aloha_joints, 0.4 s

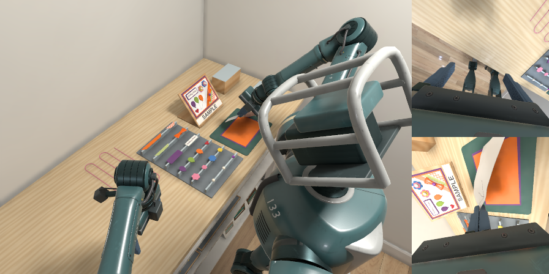R joints 21 134 -64 131 -110 15 -35, 283 -514 117, 47 -15 -87, -81 30 -50, 0. L joints 101 35 -83 109 -77 100 -104, 402 110 230, 0 0 -100, 0 -100 0, 110. Torso joints 421. Base. Camera 173 421 920, 18 -68 -71, -96 -29 2
[1.759, 0.613, -1.444, 1.902, -1.346, 1.740, -1.823, 1.00, 0.369, 2.338, -1.115, 2.290, -1.919, 0.260, -0.616, 0.00, 0.421, 0.000, 0.000, 0.000]

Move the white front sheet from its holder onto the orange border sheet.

[1.757, 0.613, -1.445, 1.902, -1.347, 1.739, -1.824, 1.00, 0.698, 2.156, -1.461, 2.374, -2.405, 0.462, -0.357, 0.00, 0.422, 0.000, 0.000, 0.000]
